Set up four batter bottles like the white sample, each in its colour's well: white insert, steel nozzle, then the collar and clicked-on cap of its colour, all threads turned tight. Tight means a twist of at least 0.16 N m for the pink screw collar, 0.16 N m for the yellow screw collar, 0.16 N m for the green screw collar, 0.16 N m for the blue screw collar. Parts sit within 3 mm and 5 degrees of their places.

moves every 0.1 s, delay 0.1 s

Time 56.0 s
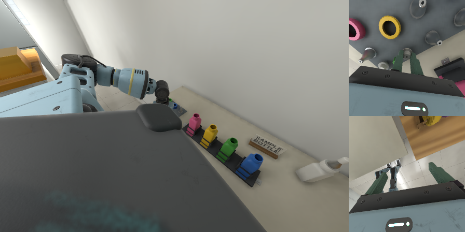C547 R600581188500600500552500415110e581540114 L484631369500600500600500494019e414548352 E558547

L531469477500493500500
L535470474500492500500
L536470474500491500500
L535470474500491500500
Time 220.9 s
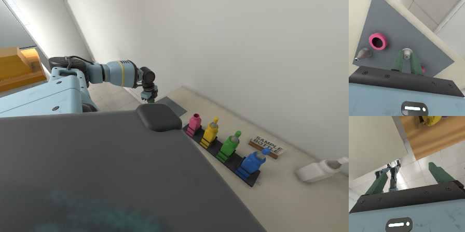C547 R600581188500600500552500415110e581540114 L462628397500600501541499591019e408549348 E558547

L538475476500490500500
L538476475499490500500
L537476474499491500500
L537476474500491500500
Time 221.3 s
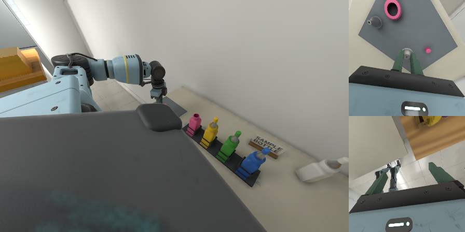C547 R600581188500600500552500415110e581540114 L478617386500600500528500596019e411548350 E558547

L537476475500490500500
L538477475500490500500
L539479474500490500500
L539481474500490500500e530490514
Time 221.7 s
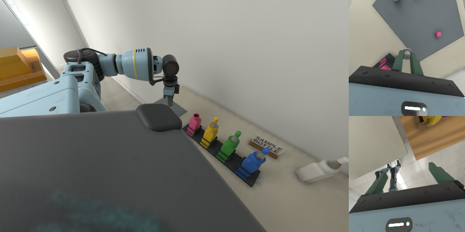C547 R600581188500600500552500415110e581540114 L497605373500600501511499599019e422545356 E558547

L539484473499491500500e533488513
L541486472500491499500e536485512
L541490472500490500500e539487510
L540491473500490500500
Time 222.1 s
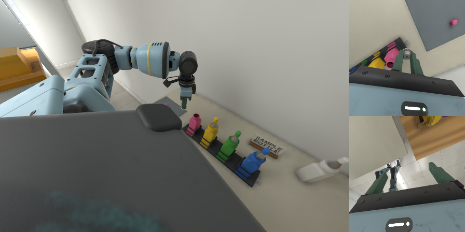C547 R600581188500600500552500415110e581540114 L512599362500600501499499600019e434540360 E558547

L534495477499492499500
L526497482500494499500
L514498490
hold
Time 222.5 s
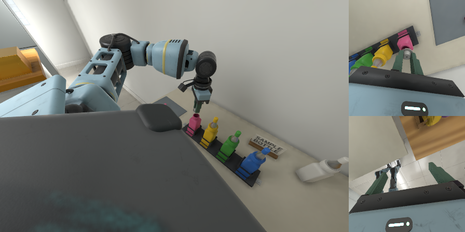C547 R600581188500600500552500415110e581540114 L526597353500600501488499599019e449537363 E558547

hold
hold
hold
hold
L500509500500492500500
